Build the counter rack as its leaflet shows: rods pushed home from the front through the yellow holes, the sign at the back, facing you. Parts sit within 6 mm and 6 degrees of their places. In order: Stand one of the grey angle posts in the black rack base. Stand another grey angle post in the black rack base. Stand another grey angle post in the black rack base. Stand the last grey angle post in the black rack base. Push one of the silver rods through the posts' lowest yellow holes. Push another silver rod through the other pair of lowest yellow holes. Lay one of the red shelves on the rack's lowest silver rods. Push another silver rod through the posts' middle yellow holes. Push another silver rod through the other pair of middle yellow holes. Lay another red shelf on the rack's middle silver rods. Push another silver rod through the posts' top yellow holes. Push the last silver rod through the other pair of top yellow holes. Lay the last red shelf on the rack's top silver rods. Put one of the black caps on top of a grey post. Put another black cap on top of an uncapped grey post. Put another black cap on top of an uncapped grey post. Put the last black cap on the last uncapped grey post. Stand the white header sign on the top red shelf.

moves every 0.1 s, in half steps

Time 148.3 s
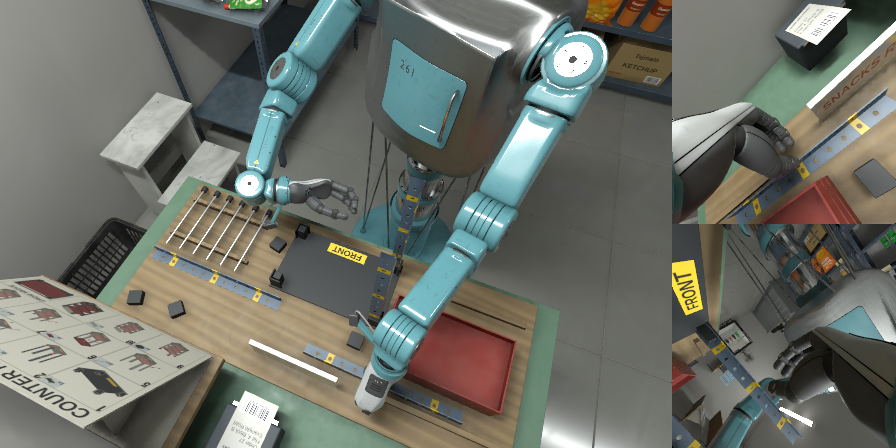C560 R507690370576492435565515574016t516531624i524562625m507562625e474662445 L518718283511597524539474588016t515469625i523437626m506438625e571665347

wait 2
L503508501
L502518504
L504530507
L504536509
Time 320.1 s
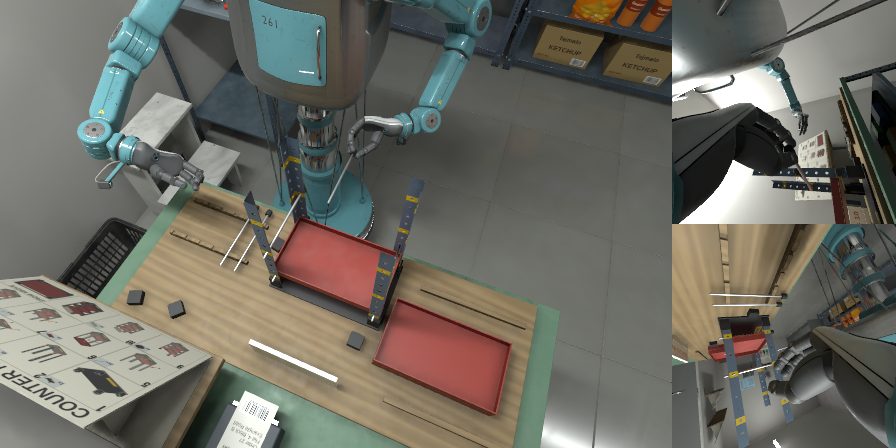C560 R420678381573486433560562552016t515531624i524562625m507562625e377657471 L516703424445520419577550460006t516463624i525442625m505443624e588659500

L604470452501496511500
L602470453500496509500
L603466455498496510500
L602462458498496510500
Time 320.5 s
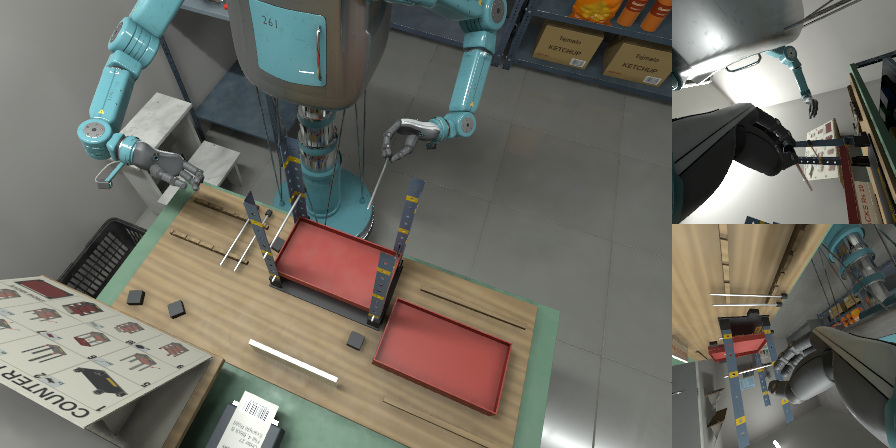C560 R420678381573486433560562552016t515531624i524562625m507562625e377657471 L537696415445516418574555461006t516463624i525442625m505443624e594654495

L599460461500496509500
L588462469
L572464475500498504500e513484489
L545474473501498502500e502502495
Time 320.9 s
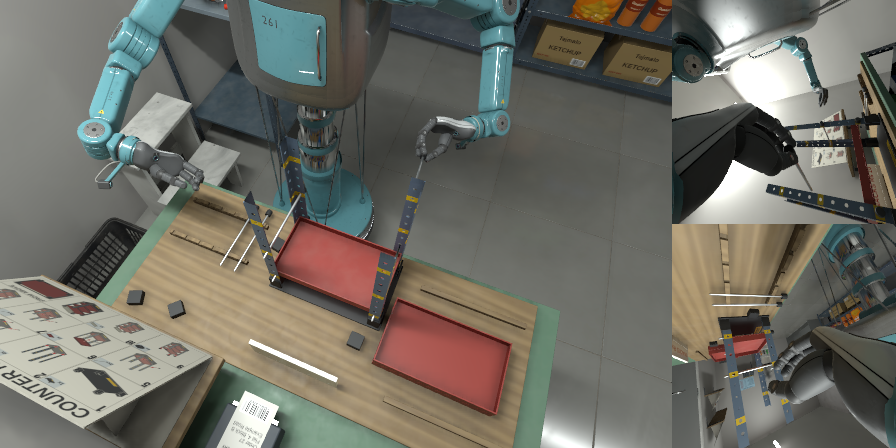C560 R420678381573486433560562552016t515531624i524562625m507562625e377657471 L556688409445514418572558462006t516463624i525442625m505443624e599649491

L517484471e498510492
L499494471
L493498477
L495500485
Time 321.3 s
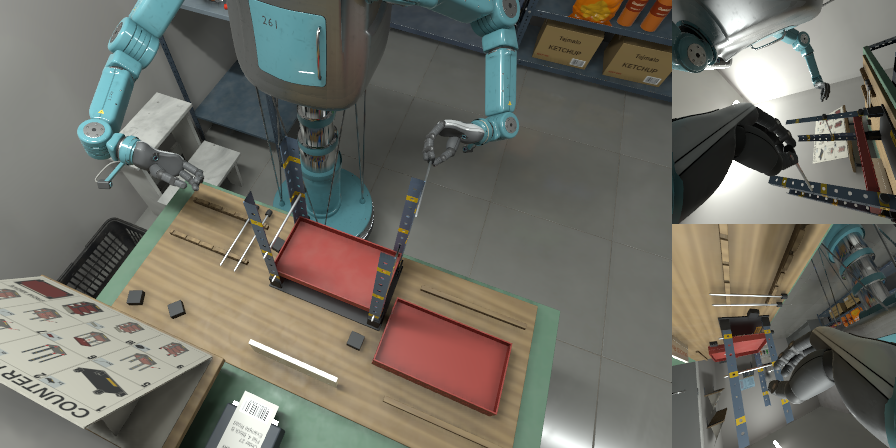C560 R420678381573486433560562552016t515531624i524562625m507562625e376657471 L557686403446514417572558463006t516463624i525442625m505443624e599650489

hold
hold
hold
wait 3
L499500498504502498500
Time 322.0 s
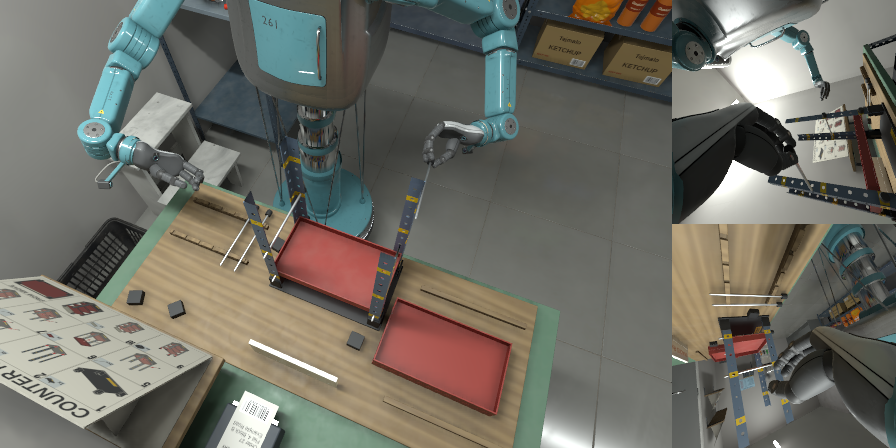C560 R420678381573486433560562552016t515531624i524562625m507562625e376657471 L557686403446514417572558463006t516463624i525442625m505443624e599651488

L497498495507506496500
L497498490512508496500e507494487
L496496488513510496500e505496488
L497496490511508495500e504500489
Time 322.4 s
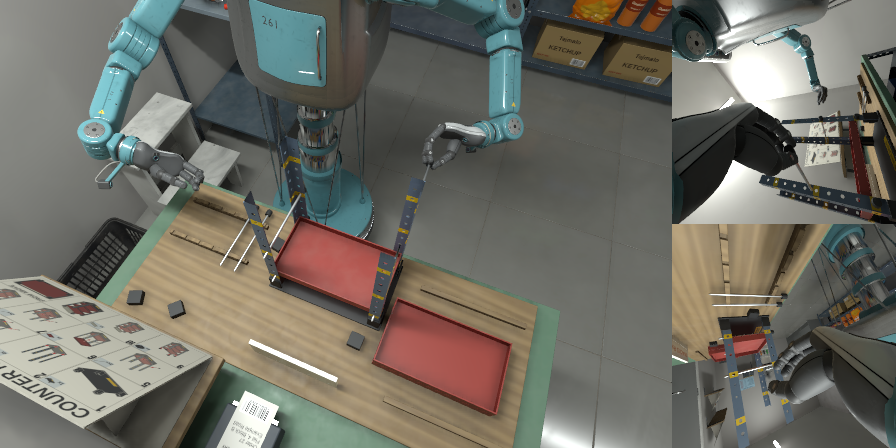C560 R420678381573486433560561552016t515531624i524562625m507562625e376657471 L556686401441523422572559463006t516463624i525442625m505443624e600649486

L498498492509506496500e501502493
hold
hold
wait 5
L500498500
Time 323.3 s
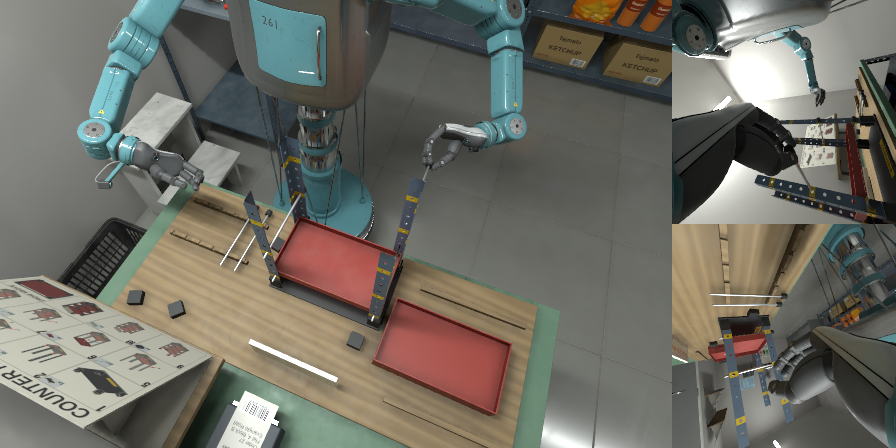C560 R420678381573486433560562552016t515531624i524562625m507562625e376657471 L556686400440526424572559464006t516463624i525442625m505443624e600649485

hold
L500498496
L498500492
L495500489
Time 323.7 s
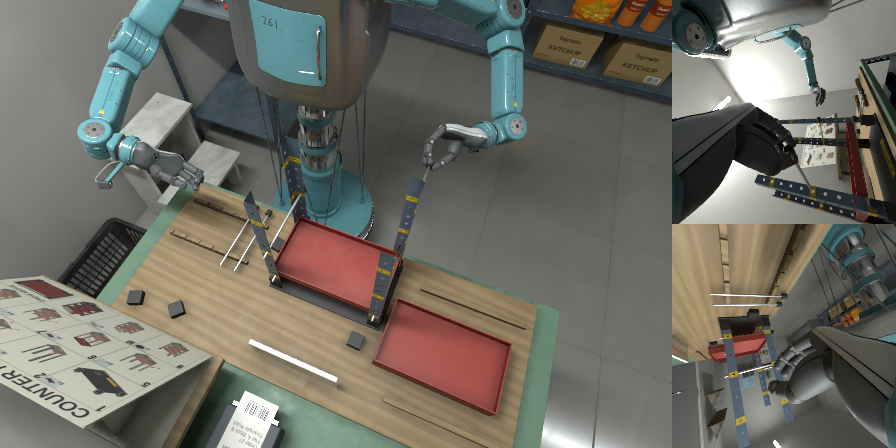C560 R420678381573486433560562552016t515531624i524562625m507562625e376657471 L556685399440526424572559464006t516463624i525442625m505443624e601649485

L495500489
L495498489500502500500
L495500489
L495500489
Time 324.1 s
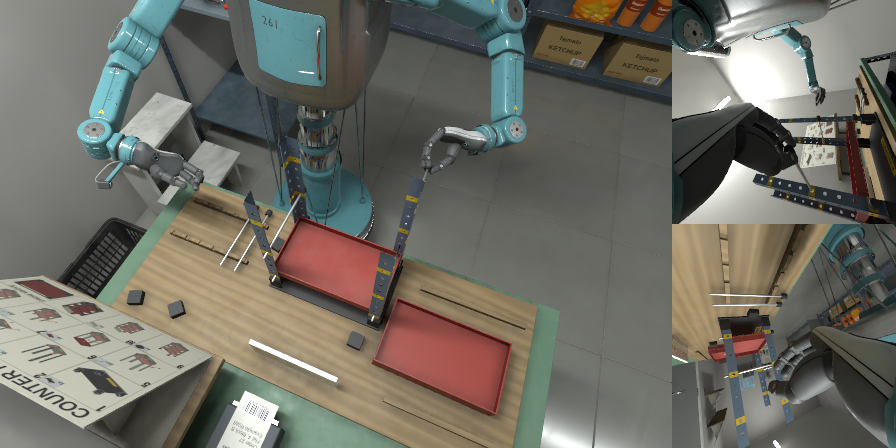C560 R420678381573486433560562552016t515531624i524562625m507562625e376657471 L555685397440526424572559463006t516463624i525442625m505443624e601650483

L496500491
L497498495
hold
hold
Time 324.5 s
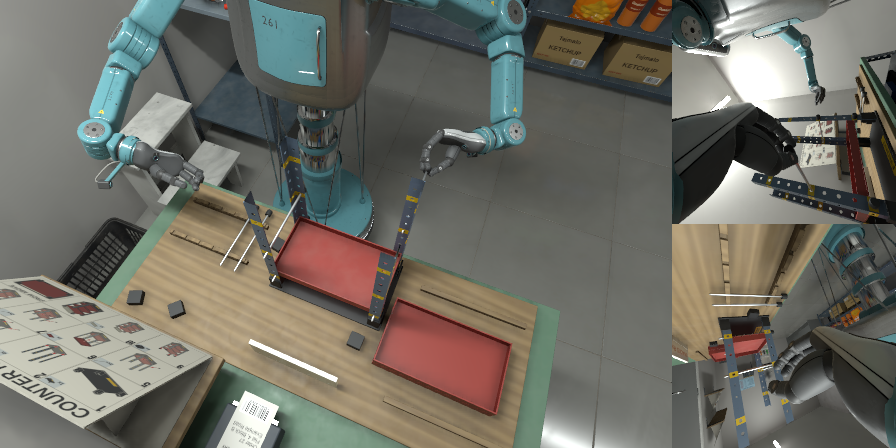C560 R420678381573486433560562552016t515531624i524562625m507562625e376657471 L554685396440526424572559463006t516463624i525442625m505443624e601651482

L500500500
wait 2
L497500490
L493500481
L485500465
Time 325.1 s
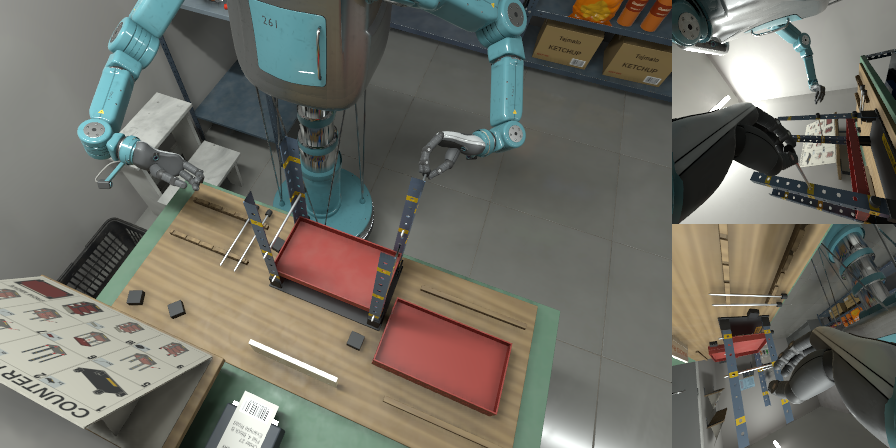C560 R420678381573486433560562552016t515531624i524562625m507562625e376657471 L553685393440526424572559463006t516463624i525442625m505443624e601651480

L478500451
L472500436
L468500427500498500500
L466500423
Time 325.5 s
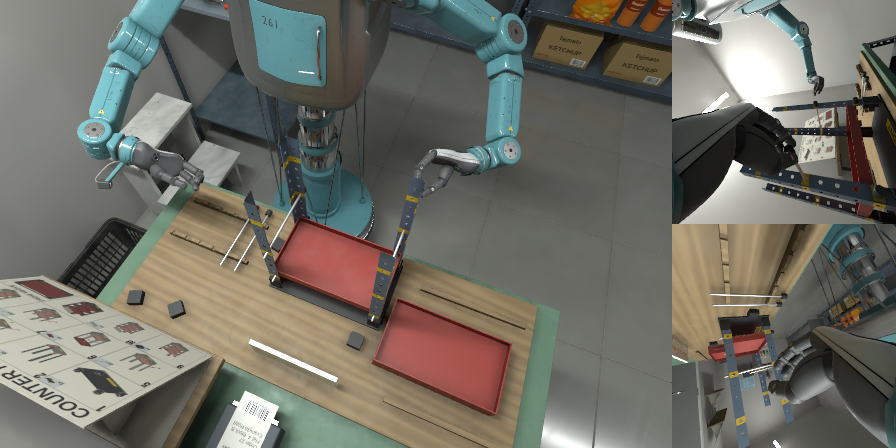C560 R420678381573486433560562552016t515531624i524562625m507562625e376657471 L548685381440526424572559463006t516463624i525442625m505443624e600655469

L467500425
L470500432
L476500443
L482500460
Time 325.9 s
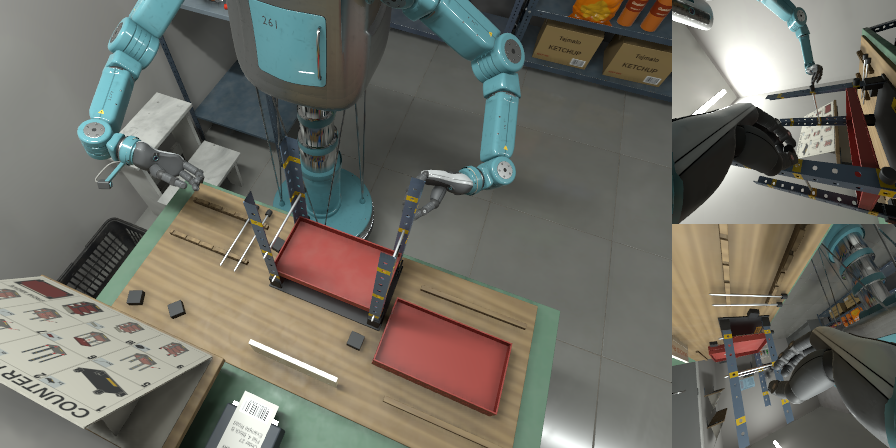C560 R420678381573486433560562552016t515531624i524562625m507562625e376657471 L541685365440526424572559463006t516463624i525442625m505443624e597659456

L488500477
L495500489
hold
hold
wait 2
